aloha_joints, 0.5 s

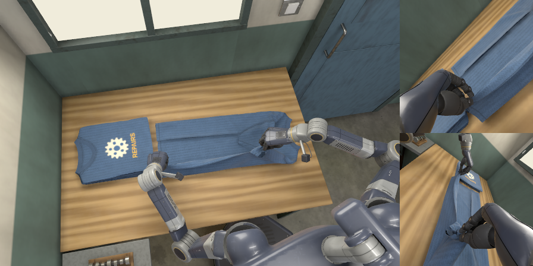R joints 41 77 -84 103 90 -55 -16, 443 -12 168, 4 13 -99, 28 95 14, 0, tips 14 40 126, 21 52 126, 3 52 125, -13 47 122, -28 49 109. L joints 73 38 -41 93 49 -90 -31, 459 430 93, -1 0 -100, -97 23 1, 0, tips 17 -46 124, 26 -56 125, 4 -52 125, -12 -50 122, -28 -51 109. Torso joints 518. Base. Camera 83 357 1314, 38 -8 -92, -18 -98 2
[1.268, 0.665, -0.707, 1.626, 0.853, -1.568, -0.538, 0.00, 0.017, -0.046, 0.124, 0.026, -0.056, 0.125, 0.004, -0.052, 0.125, -0.012, -0.050, 0.122, -0.028, -0.051, 0.109, 0.723, 1.347, -1.467, 1.804, 1.570, -0.960, -0.279, 0.00, 0.014, 0.040, 0.126, 0.021, 0.052, 0.126, 0.003, 0.052, 0.125, -0.013, 0.047, 0.122, -0.028, 0.049, 0.109, 0.518, 0.000, 0.000, 0.000]

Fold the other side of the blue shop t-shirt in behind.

[1.187, 0.719, -0.731, 1.481, 0.880, -1.472, -0.578, 0.00, 0.021, -0.080, 0.103, 0.020, -0.039, 0.117, 0.005, -0.041, 0.120, -0.012, -0.050, 0.122, -0.028, -0.050, 0.109, 0.615, 1.285, -1.454, 1.493, 1.629, -0.947, -0.510, 0.00, 0.020, 0.082, 0.103, 0.019, 0.029, 0.115, 0.005, 0.041, 0.120, -0.013, 0.047, 0.122, -0.028, 0.049, 0.109, 0.519, 0.000, 0.000, 0.000]
